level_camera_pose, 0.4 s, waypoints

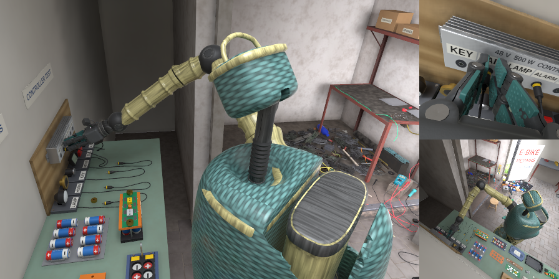R -573 690 1101, -90 41 -17, -19 0 98, 12. Base. Camera 896, 2 50 86, 100 -4 0
R357673525410541483481500598012 B500500500

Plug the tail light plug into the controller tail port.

R352672524409538482481500598000 B500500499
